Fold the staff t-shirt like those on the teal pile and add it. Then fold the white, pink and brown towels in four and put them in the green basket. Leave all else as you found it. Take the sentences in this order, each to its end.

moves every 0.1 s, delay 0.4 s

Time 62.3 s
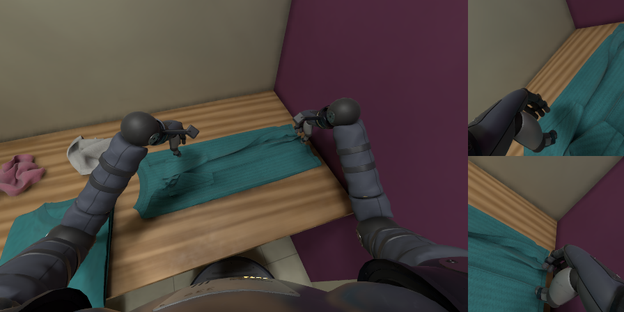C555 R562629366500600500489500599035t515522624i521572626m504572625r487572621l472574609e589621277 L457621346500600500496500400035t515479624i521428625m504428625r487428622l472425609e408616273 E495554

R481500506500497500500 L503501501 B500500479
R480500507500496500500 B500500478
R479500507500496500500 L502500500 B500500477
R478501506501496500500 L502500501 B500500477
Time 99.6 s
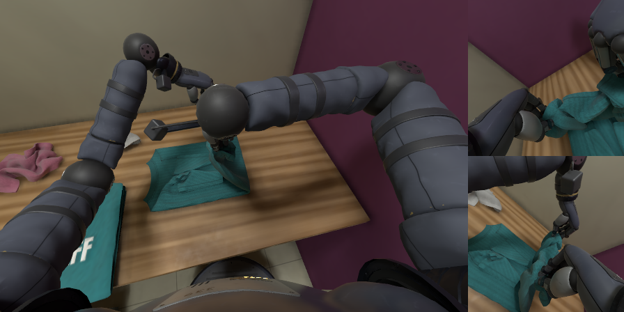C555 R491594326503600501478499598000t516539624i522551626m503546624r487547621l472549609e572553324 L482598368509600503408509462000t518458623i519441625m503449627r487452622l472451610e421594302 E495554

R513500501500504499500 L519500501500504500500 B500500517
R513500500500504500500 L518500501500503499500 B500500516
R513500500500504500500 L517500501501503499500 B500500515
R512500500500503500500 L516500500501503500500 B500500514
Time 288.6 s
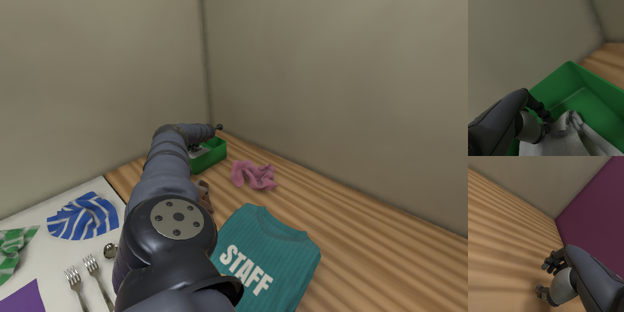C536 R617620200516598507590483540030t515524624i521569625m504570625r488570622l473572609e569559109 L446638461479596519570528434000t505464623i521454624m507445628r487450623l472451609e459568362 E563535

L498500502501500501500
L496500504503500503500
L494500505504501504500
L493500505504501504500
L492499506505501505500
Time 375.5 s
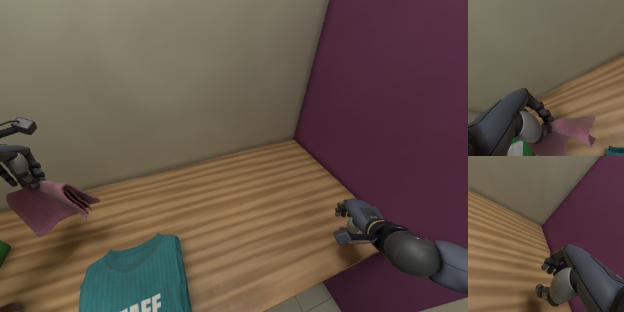C542 R582629323504597526513474596028t515525624i521569626m504569625r487569622l472571609e639564242 L369593331505600493558491419001t510465624i521451625m509446628r487452622l472451610e362560237 E500541

L463499484500483500500e501508493
L464500483499483500500e501508496
L465500484499483501500
L466500484500484501500
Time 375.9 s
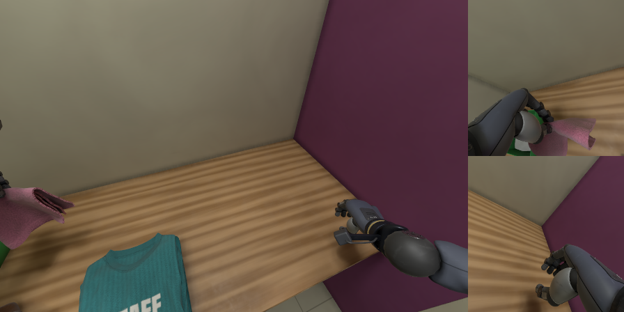C542 R582629323504597526513474596028t515525624i521569626m504569625r487569622l472571609e639564242 L353593324508600494576490436001t509465624i521451625m509446628r487452622l472451610e362563232 E500541

L466500484500484500500
L467499484500484500500
L468499485499485500500
L469500485499486500500
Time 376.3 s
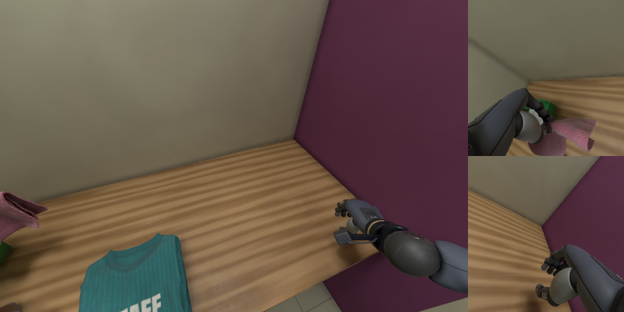C542 R582629323504597526513474596028t515525624i521569626m504569625r487569622l472571609e639564242 L337593317509600496590490457001t509465624i521452625m509446628r487451622l472451610e363565230 E500541

L470501486500486500500
L471500486500486501500
L472500486500486501500
L473500487500487500500
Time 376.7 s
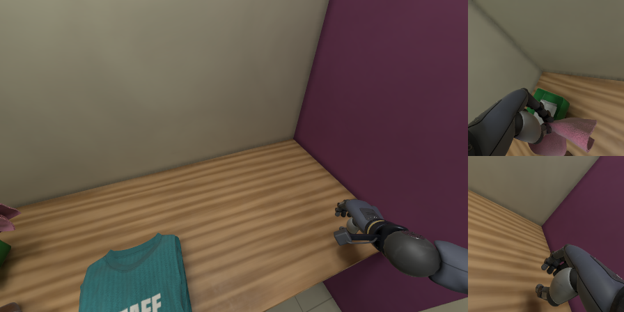C541 R582629323504597526513474596028t515525624i521569626m504568625r487569622l472571609e639564242 L323592310511599497597489478001t508465624i521452625m509446628r486451622l472451610e363564231 E500541

L474500487500488500500
L475500487500488501500
L476500487500489501500
L478500488500489500500
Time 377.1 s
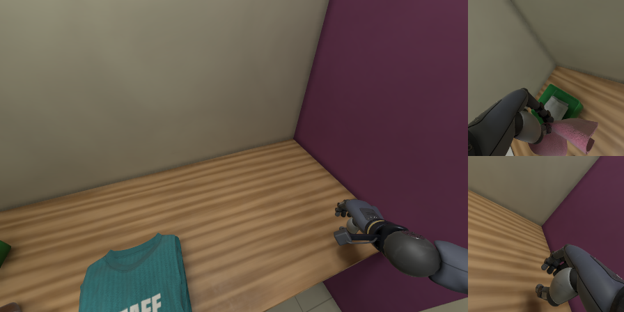C541 R582629323504597526513474596028t515525624i521569626m504569625r487569622l472571609e639564242 L311592304511599500599489498001t508465624i521452625m509446628r486451623l472451610e362563232 E500541

L480500488500490500500
L488500493499494500500
hold
hold
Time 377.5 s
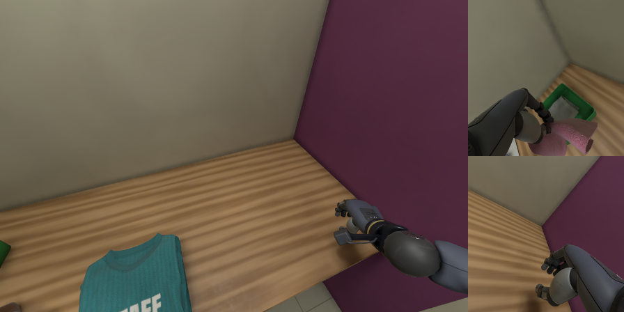C541 R582629323504597526513474596028t515525624i521569626m504568625r487569622l472571609e639564242 L300592299511599502598489515001t507465624i521453625m509446628r486451623l472451610e362560235 E500541

hold
hold
L500501499
L499501499500499500500
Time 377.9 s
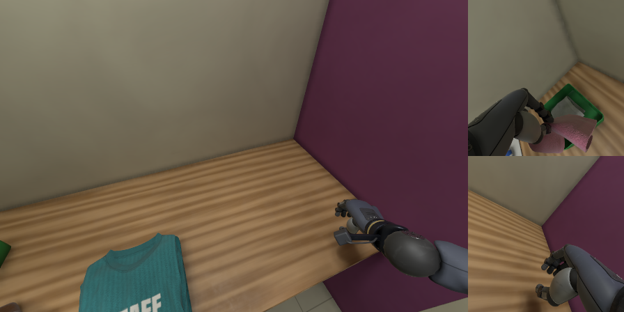C542 R582629323504597526513474596028t515525624i521569626m504569625r487569622l472571609e639564242 L297592297511599502597489520000t507465624i521453625m509446628r486450623l472451610e362559236 E500541

L492501496501496500500
L485500492501493500500
L482500490500491500500
L483500490500491500500t513458478
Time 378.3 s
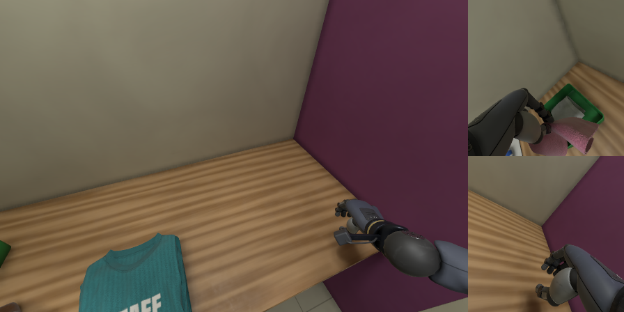C541 R582629323504597526513474596028t515525624i521569626m504569625r487569622l472571609e639564242 L297592297511599501597489520000t507465624i521453625m509446628r486450623l472451610e362559236 E500541

L485500491500492501500
L487500492500494501500
L492500495499496500500
hold
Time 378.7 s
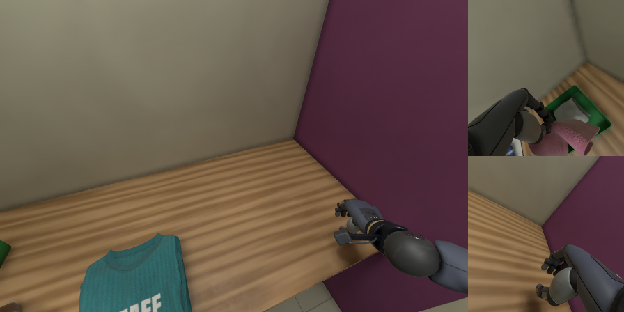C541 R582629323504597526513474596028t515525624i521569626m504569625r487569622l472571609e639564242 L290592293511599504594489532000t507465624i521453624m509446628r486450623l472451610e362557240 E500541

L500500500
hold
hold
E508500
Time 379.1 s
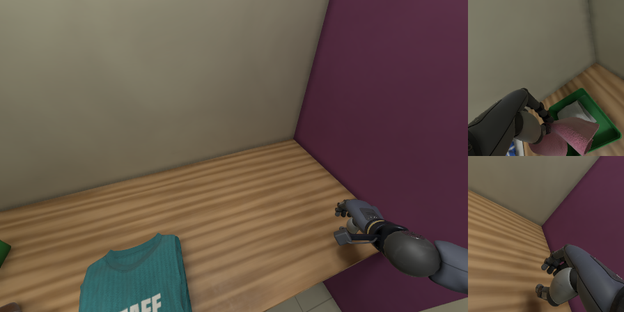C541 R582629323504597526513474596028t515525624i521569626m504569625r487569622l472571609e639564242 L287592291510599503592489537000t507465624i521453624m509446628r486450623l472451610e362555243 E500541

E531499
E563498
E597497
E624496
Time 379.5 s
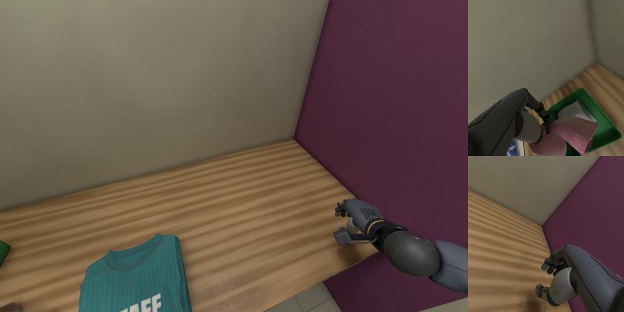C541 R582629323504597526514474596028t515525624i521569626m504568625r487569622l472571609e640564241 L287592292510599503592489537000t507465624i521453624m509446628r486450623l472451610e363555244 E500541

E641495
E645495
E635495
E613496
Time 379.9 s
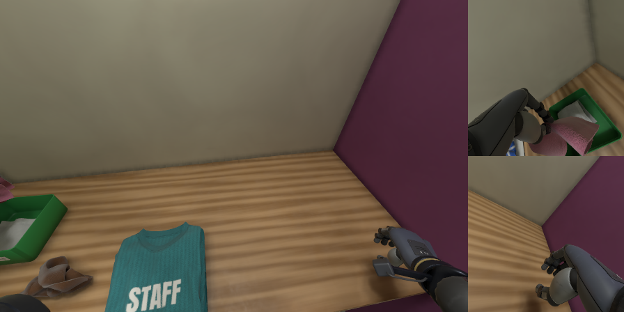C541 R608629290513597523545474585028t515525624i521569626m504568625r487569622l472571609e635565194 L320593361511599500599489503000t507465624i521453624m509446628r486450623l472451610e375555289 E520541

E581497
hold
hold
hold
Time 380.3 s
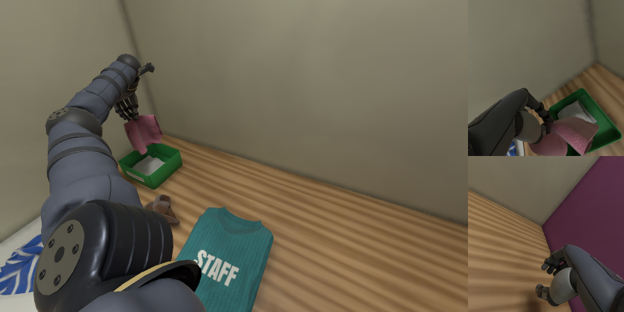C540 R623629228522597513582474551028t515525624i521569626m504569625r487569622l472571609e597565131 L410593434509599494587489453000t507465624i521453624m509446628r486450623l472451610e422555345 E551540

hold
hold
hold
hold
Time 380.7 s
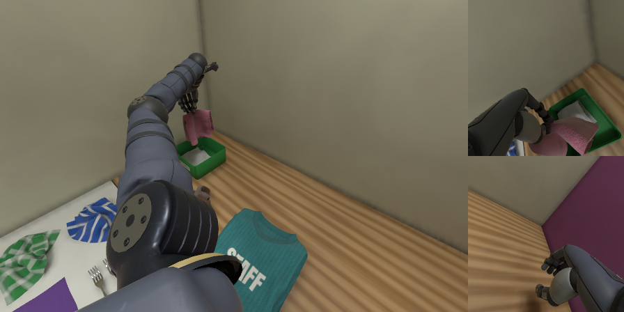C539 R620630201525597508591474532028t515525624i521569626m504568625r487569622l472571609e574565113 L456593449508599493575489435000t507465624i521453624m509446628r486450623l472451610e448556359 E563539

R500502500 L500501500
R500507500e500504500 L500506500e499506499
R500514500e499512499 L500514499e498514499
R500521500e499519499 L500522499e498520499
R500525500e500522500 L500525500e499521499
R501523500e500521500 L500523500e499521500
R500522499e499520499 L500521500e499521500
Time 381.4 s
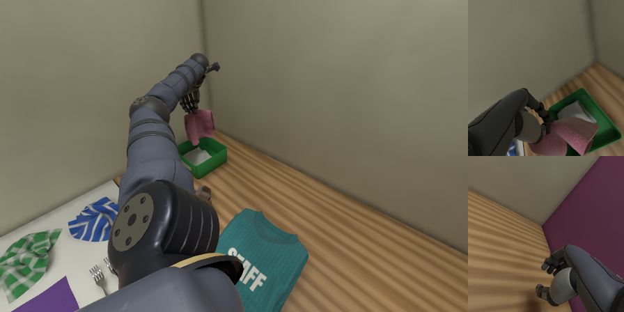C539 R620630201525597508591474532028t515525624i521569626m504568625r487569622l472571609e574566113 L456594449508599493575489435000t507465624i521453624m509446628r486450623l472451610e448557359 E563539

R500521499e499519499 L500520500e500521500
R500521500e499520500 L500520500e500521500
R500520500e499520500 L500520500e500521500
R500522500e499521500 L500522500e499521500
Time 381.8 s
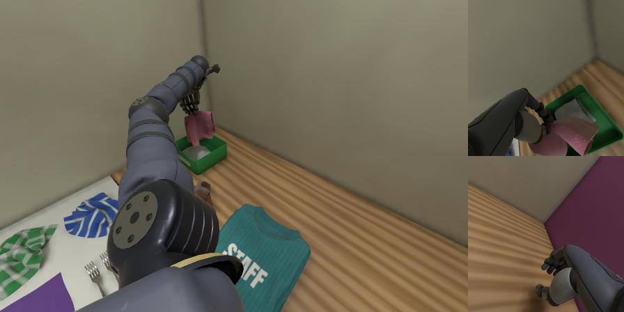C539 R620631201525597508591474532028t515525624i521569626m504569625r487569622l472571609e574567113 L456595449508599493575489435000t507465624i521453624m509446628r486450623l472451610e447557359 E563539

R500521500e499520500 L500521500e499520500
R500516500e499517499 L500516500e500519500
R500508500e499510499 L500508500e501514500
Re500503498
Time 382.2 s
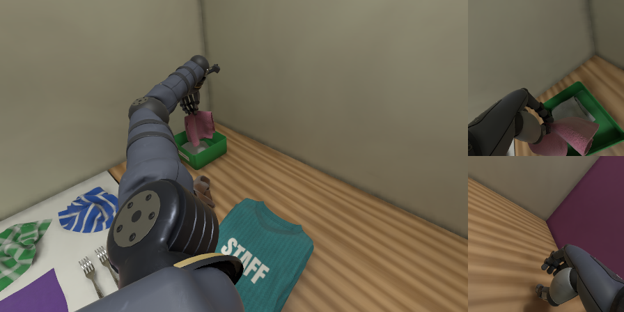C539 R620631201525597508591474532028t515525624i521569626m504569625r487569622l472571609e574567113 L456595449508599493575489435000t507465624i521453624m509446628r486450623l472451610e448557359 E563539

hold
hold
hold
hold
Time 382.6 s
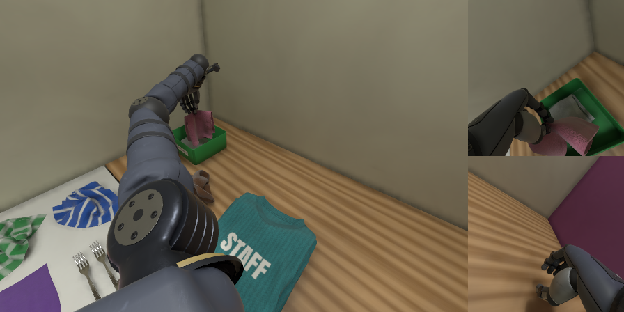C539 R620629201525597508591474532028t515525624i521569626m504569625r487569622l472571609e574565113 L456593449508599493575489435000t507465624i521453624m509446628r486450623l472451610e448556359 E563539

L501502499500499499500
L502504498500498499500
L503506498500497499500
L504507498499496499500
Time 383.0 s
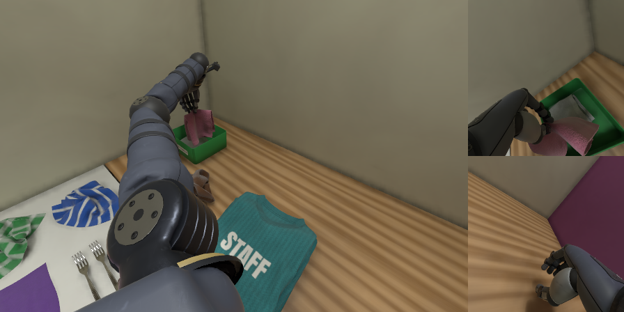C539 R620629201525597508591474532028t515525624i521569626m504569625r487569622l472571609e574565113 L456593449508599493575489435000t507465624i521453624m509446628r486450623l472451610e448556359 E563539

L504509497499496499500
L504510497499496499500
L504512497499496498500
L504514497499495498500
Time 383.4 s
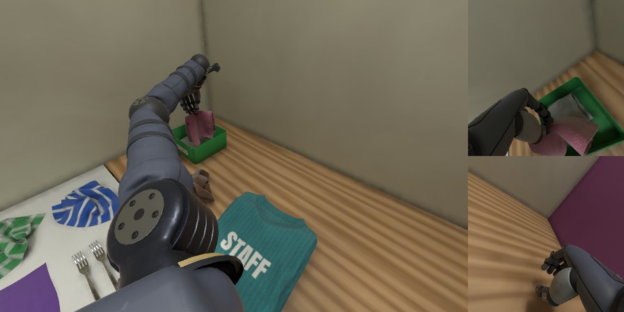C539 R620629201525597508591474532028t515525624i521569626m504569625r487569622l472571609e574565113 L458595448510599492577488438000t507465624i521453624m509446628r486450623l472451610e448556360 E563539

L504517496499496498500
L504519496
L503520497500499500500
L502520498501500502500
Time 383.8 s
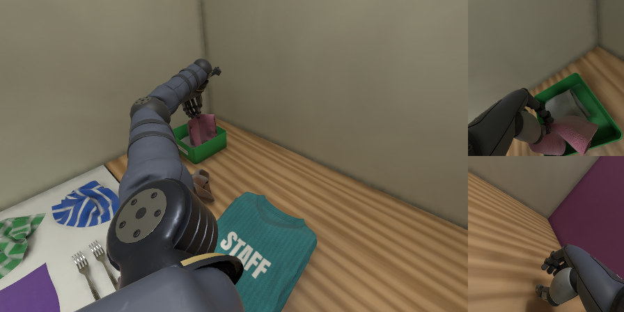C539 R620629201525597508591474532028t515525624i521569626m504568625r487569622l472571609e574565113 L460600447512599492581485443000t507465624i521453624m509446628r486450623l472451610e448556360 E563539

L500518500502501503500
L497516503503501504500
L494514506504501505500
L492513507504501506500
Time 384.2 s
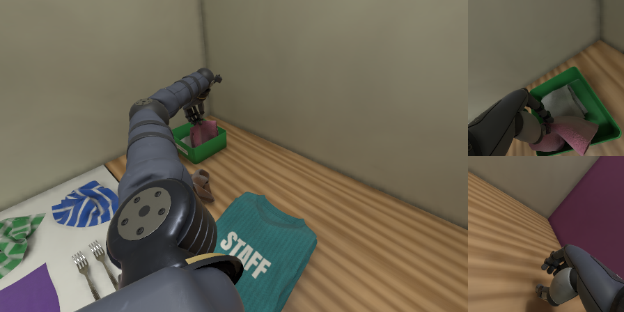C539 R620629201525597508591474532028t515525624i521569626m504569625r487569622l472571609e574565113 L461608446512599492582486444000t507465624i521453624m509446628r486450623l472451610e447558359 E563539

L490512508504501506500
L489512509504502505500
L489512510504502505500
L490511509504501506500
